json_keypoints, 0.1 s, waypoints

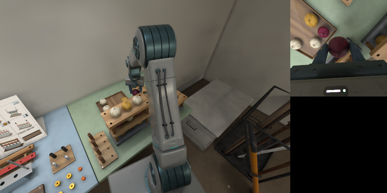R 555 -67 189, 0 0 -100, -54 -84 0, 52. Base. Camera -4 117 771, 62 -28 -73, -41 -91 0
{"arm": {"points": [554.4, -67.4, 309.2, 574.3, -36.8, 189.3, 535.2, -97.7, 189.1]}, "base": [0.0, 0.0, 0.000]}

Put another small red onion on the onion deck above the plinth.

{"arm": {"points": [537.4, -123.8, 320.8, 554.2, -97.8, 200.8, 520.5, -149.5, 200.7]}, "base": [-0.1, 0.0, -0.001]}
